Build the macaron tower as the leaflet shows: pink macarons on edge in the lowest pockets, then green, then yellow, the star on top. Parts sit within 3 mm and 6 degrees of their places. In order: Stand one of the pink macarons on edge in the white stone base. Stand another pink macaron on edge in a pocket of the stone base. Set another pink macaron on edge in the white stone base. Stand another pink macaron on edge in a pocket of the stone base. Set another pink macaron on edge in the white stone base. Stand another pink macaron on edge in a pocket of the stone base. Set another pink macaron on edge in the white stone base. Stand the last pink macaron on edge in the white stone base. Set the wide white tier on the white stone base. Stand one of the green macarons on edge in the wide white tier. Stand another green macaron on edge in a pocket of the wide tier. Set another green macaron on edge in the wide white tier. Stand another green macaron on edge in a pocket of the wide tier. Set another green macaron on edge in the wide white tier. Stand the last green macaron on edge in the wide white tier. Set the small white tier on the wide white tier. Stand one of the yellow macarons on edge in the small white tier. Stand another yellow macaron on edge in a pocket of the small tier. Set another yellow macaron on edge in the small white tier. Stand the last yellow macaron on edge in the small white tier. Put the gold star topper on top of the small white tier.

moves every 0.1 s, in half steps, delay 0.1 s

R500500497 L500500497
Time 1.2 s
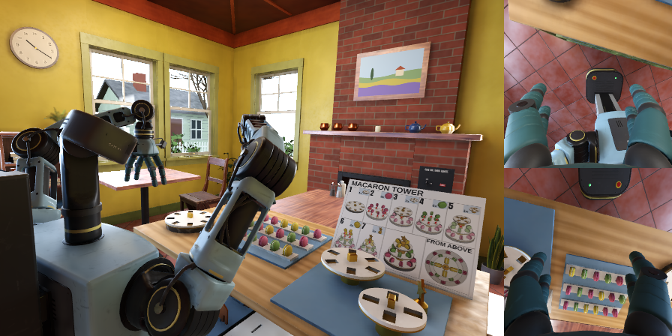C508 R500554448500600500412500548112t519434631i519566631m481566631r481434631e505519374 L412545465500600500588500452112t519566631i519434631m481434631r481566631e346520440

L499498486
L494494447496502496500e484506499
L479486385491504495500e462516498
L451484327e440528495
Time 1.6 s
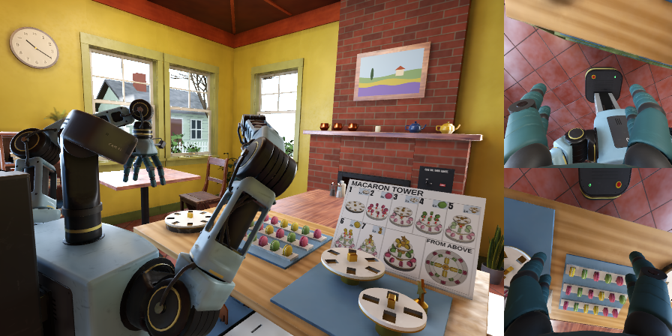C508 R500554448500600500412500548112t519434631i519566631m481566631r481434631e505519374 L412544457501600498587498451112t519566631i519434631m481434631r481566631e344520440

L418490298497502500500e427536491
L400504314502498504500e430540491
R499498499 L410514363506496505500e446534495
L440514423e469522499
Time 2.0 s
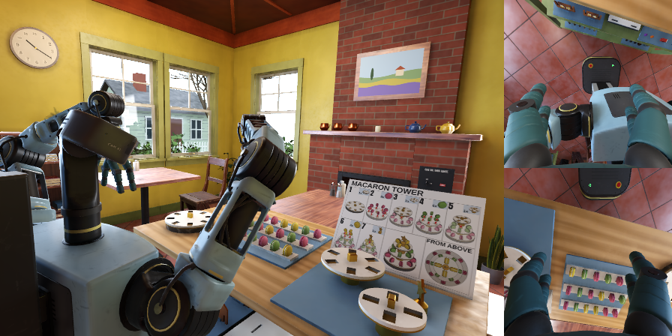C508 R499554448500600500412500548112t519434631i519566631m481566631r481434631e505519374 L398544427501600500587499452112t519566631i519434631m481434631r481566631e332526438

Le487512502
hold
hold
hold
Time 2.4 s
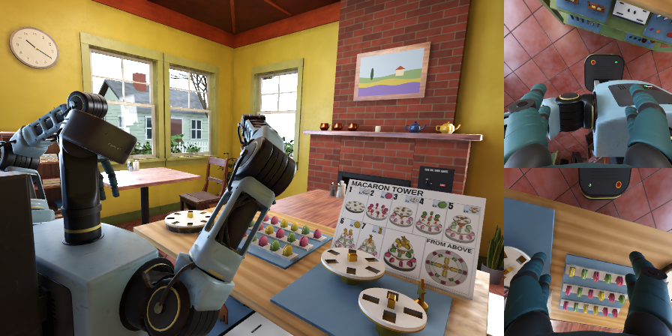C508 R500554448500600500412500548112t519434631i519566631m481566631r481434631e505520375 L394545423500600500588500452112t519566631i519434631m481434631r481566631e330528438

hold
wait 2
L498498496
hold
hold
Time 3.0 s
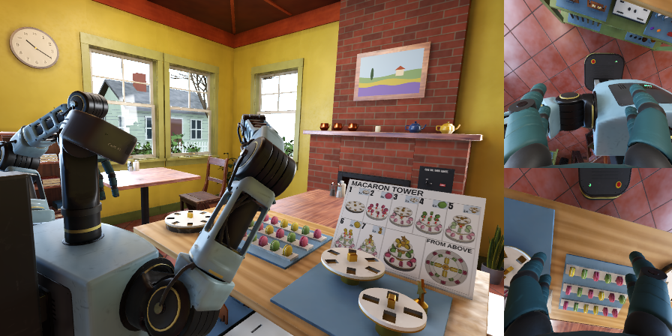C508 R500554448500600500412500548112t519434631i519566631m481566631r481434631e505519375 L394545423500600500588500452112t519566631i519434631m481434631r481566631e330528438

L500500497
hold
hold
L497500497
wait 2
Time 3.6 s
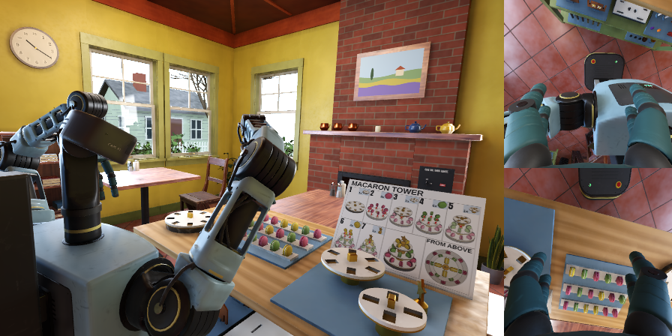C508 R500554448500600500412500548112t519434631i519566631m481566631r481434631e505519375 L394545423500600500588500452112t519566631i519434631m481434631r481566631e330528438

L499500499
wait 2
R500496497 L500496497
R500488497e500490500 L500488497e500486497
R500476497e500476500 L500476497e500474497
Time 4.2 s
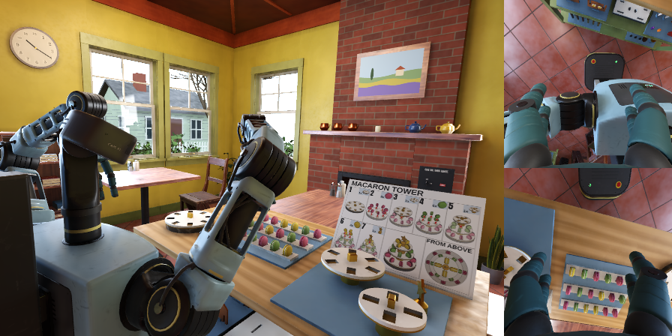C508 R500553448500600500412500548112t519434631i519566631m481566631r481434631e505519375 L394544423500600500588500452112t519566631i519434631m481434631r481566631e330528438

R500460497e500460500 L500462497e499460499
R500448497e499452501 L500448497e501450499
R500436497e496448504 L500436497e504442498
R500438497e496448504 L500436497e504442498
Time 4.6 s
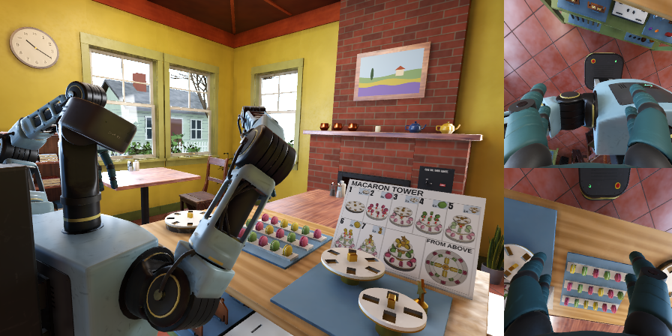C508 R500545448500600500412500548112t519434631i519566631m481566631r481434631e505512375 L394536423500600500588500452112t519566631i519434631m481434631r481566631e330520437

R500442497e499448504 L500442497e503446500
R499446499e500448503 L500446497e501448501
R499446499e500448503 L500446497e501446501
R500444497e499446501 L500446497e501446501
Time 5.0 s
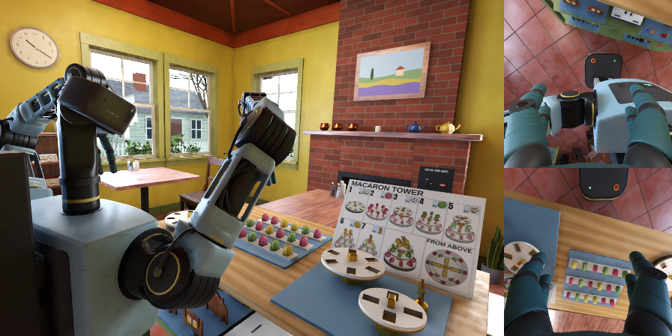C508 R500535448500600500412500548112t519434631i519566631m481566631r481434631e504503375 L394527423500600500588500452112t519566631i519434631m481434631r481566631e330511437

R500448497e500448500 L500448497e500448500
R500448497e500448500 L500448497e501448501
R500448497e501448501 L499448499e501448501
R501448499e501448501 L500448500e501448501
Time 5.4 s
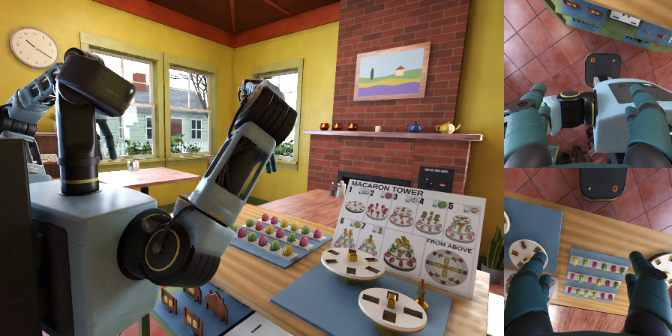C508 R500527448500600500412500548112t519434631i519566631m481566631r481434631e504494375 L394518423500600500588500452112t519566631i519434631m481434631r481566631e330502437

R500446497e500448503 L500446497e500446500
R500446497e500448503 L500448497e500446500
R500446497e499448501 L500446497e500446500
R500448497e500448500 L500448497e501448501
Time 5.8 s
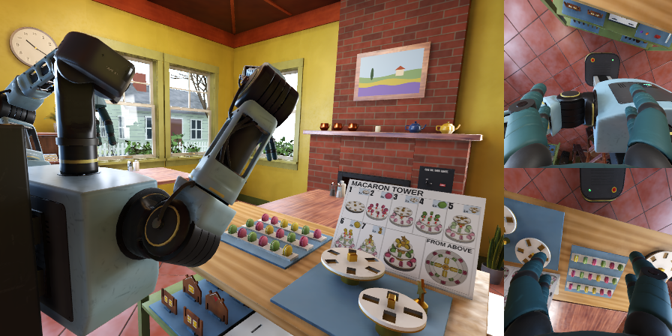C508 R500518448500600500412500548112t519434631i519566631m481566631r481434631e504485375 L394509423500600500588500452112t519566631i519434631m481434631r481566631e330493437

R499452499e501448501 L500452497e499450501
R500460497e504450498 L500462497e497452503
R500474497e504464498 L500474497e496466502
R500486497
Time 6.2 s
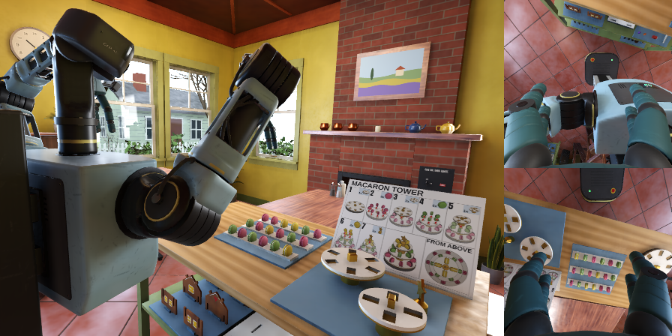C508 R500511448500600500412500548112t519434631i519566631m481566631r481434631e505477375 L394502423500600500588500452112t519566631i519434631m481434631r481566631e329485438

hold
hold
hold
B502502501
B507507503
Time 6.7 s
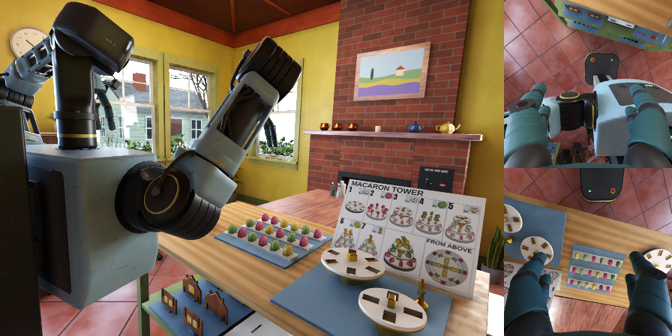C508 R500510448500600500412500548112t519434631i519566631m481566631r481434631e505476375 L394502423500600500588500452112t519566631i519434631m481434631r481566631e329485438

B514515506
B522524509
B530533512
B536539514
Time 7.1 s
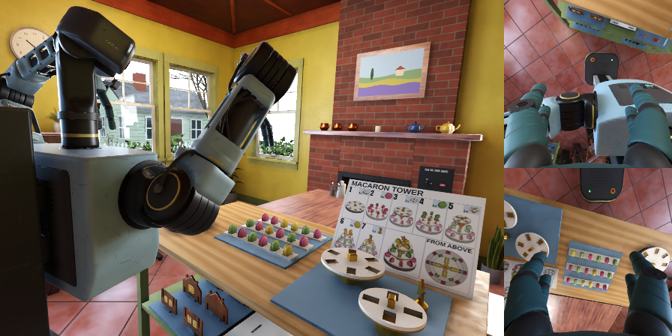C508 R495510459500600500411500546112t519434631i519566631m481566631r481434631e500476390 L390501431500600500589500454112t519566631i519434631m481434631r481566631e323485448

B540544516
B543547517
B544548518
B544548518
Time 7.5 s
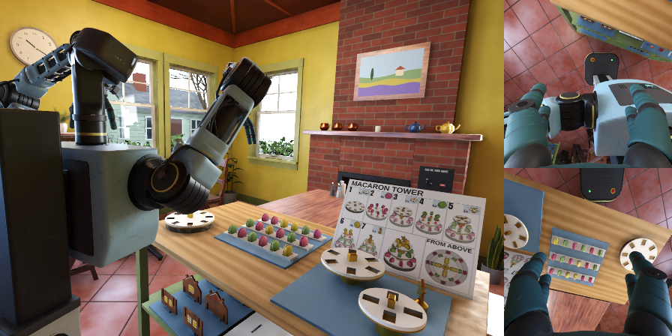C508 R481510489500600500409500542112t519434631i519566631m481566631r481434631e490476419 L377502456500600500591500458112t519566631i519434631m481434631r481566631e310485469

B542546517
B539542516
B534537514
B528530511
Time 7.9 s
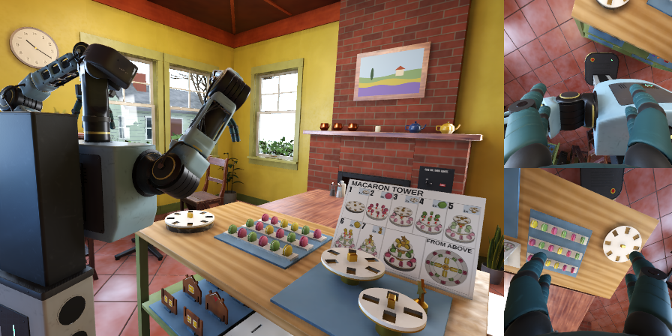C508 R465510517500600500407500537112t519434631i519566631m481566631r481434631e479476446 L363502479500600500593500463112t519566631i519434631m481434631r481566631e297485487

B520522508
B512514505
hold
hold
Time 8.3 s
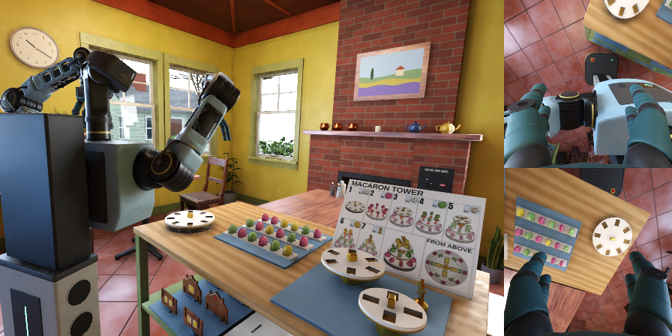C508 R458510529500600500406500535112t519434631i519566631m481566631r481434631e474476455 L357502489500600500594500465112t519566631i519434631m481434631r481566631e292484493

L503498495
hold
hold
hold
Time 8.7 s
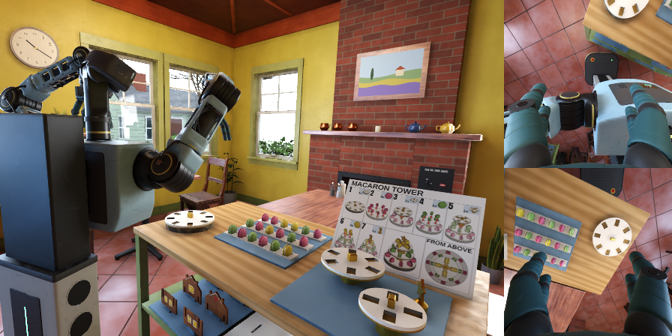C508 R459510527500600500406500535112t519434631i519566631m481566631r481434631e474476456 L358501488500600500594500465112t519566631i519434631m481434631r481566631e292485493

hold
hold
hold
hold
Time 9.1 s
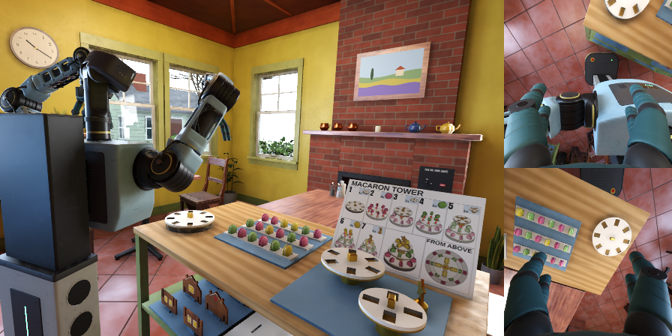C508 R459510528500600500406500535112t519434631i519566631m481566631r481434631e474476456 L357501488500600500594500465112t519566631i519434631m481434631r481566631e292485493

hold
E497502
E479516
E451537
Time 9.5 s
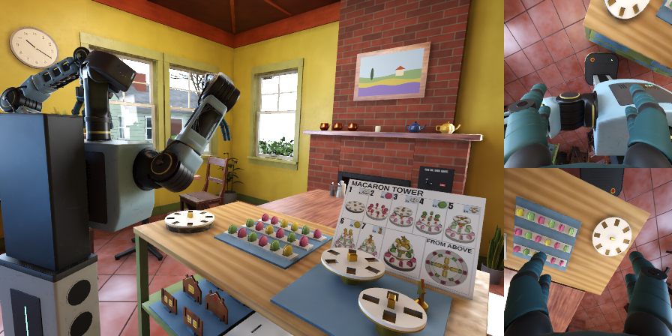C508 R459510528500600500406500535112t519434631i519566631m481566631r481434631e474476456 L357502488500600500594500465112t519566631i519434631m481434631r481566631e292485493

E425557
E415564
E428555
hold
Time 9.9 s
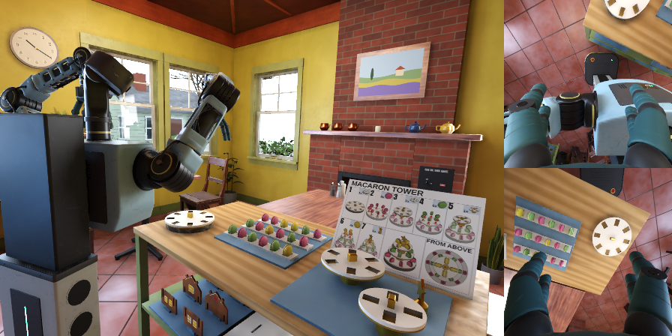C508 R459510528500600500406500535112t519434631i519566631m481566631r481434631e474476456 L357501488500600500594500465112t519566631i519434631m481434631r481566631e292485493

hold
hold
hold
hold
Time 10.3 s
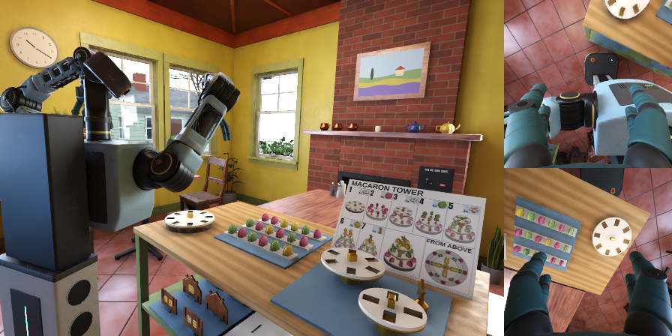C508 R459510528500600500406500535112t519434631i519566631m481566631r481434631e474476456 L357501488500600500594500465112t519566631i519434631m481434631r481566631e292485493

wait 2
R504514495500492500500t500509500i500491500m500491500r500509500
R511532492500480500500t500512500i500488500m500488500r500512500
R519560489500462500500t500511500i500489500m500489500r500511500
R525578486500446500500t500511499i500490499m500490499r500510499
